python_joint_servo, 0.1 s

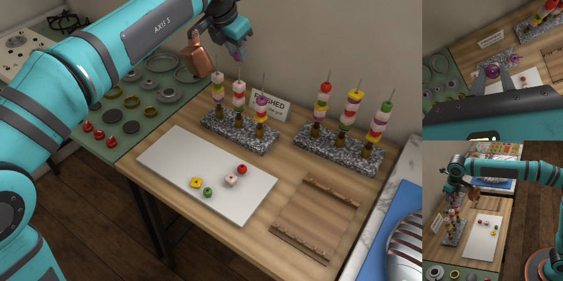R joints -1 2 86 -7 72 -161, 755 -14 284, 34 -11 -93, -29 -96 0, 30. Camera 120 -371 737, 55 41 -73, 54 -84 -6
arm.servo_j([-0.016, 0.038, 1.500, -0.117, 1.250, -2.811])
arm.gripper.move(0.030)

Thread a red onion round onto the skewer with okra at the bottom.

arm.servo_j([-0.016, 0.038, 1.521, -0.119, 1.229, -2.808])
arm.gripper.move(0.029)
